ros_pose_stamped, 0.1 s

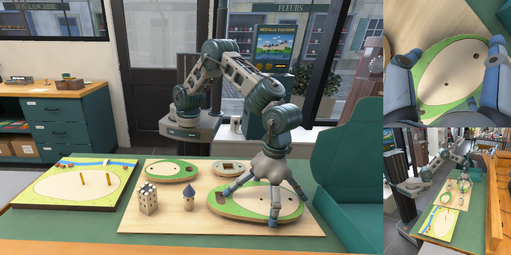R 487 431 41, 0 0 -100, 97 26 0, 150, tips 0 -84 158, 117 0 144, 0 85 158, -116 0 145. Base. Camera 976 356 476, -86 -28 -42, -32 95 1
pose: {position: {x: 0.4871, y: 0.4307, z: 0.0407}, orientation: {x: 0.610, y: 0.793, z: -0.001, w: 0.001}}
gripper: {position: 0.1502}
thumb: {thumb_x: 0.0000, thumb_y: -0.0839, thumb_z: 0.1579}
index: {index_x: 0.1169, index_y: 0.0000, index_z: 0.1442}
middle: {middle_x: 0.0000, middle_y: 0.0853, middle_z: 0.1583}
ring: {ring_x: -0.1157, ring_y: 0.0000, ring_z: 0.1452}
base: {forward: 0.0000, left: 0.0000, turn_left: 0.000}

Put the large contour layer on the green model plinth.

pose: {position: {x: 0.4871, y: 0.4299, z: 0.0625}, orientation: {x: 0.610, y: 0.792, z: -0.002, w: 0.000}}
gripper: {position: 0.1355}
thumb: {thumb_x: 0.0000, thumb_y: -0.0526, thumb_z: 0.1609}
index: {index_x: 0.1103, index_y: 0.0000, index_z: 0.1491}
middle: {middle_x: 0.0000, middle_y: 0.0358, middle_z: 0.1591}
ring: {ring_x: -0.1091, ring_y: 0.0000, ring_z: 0.1498}
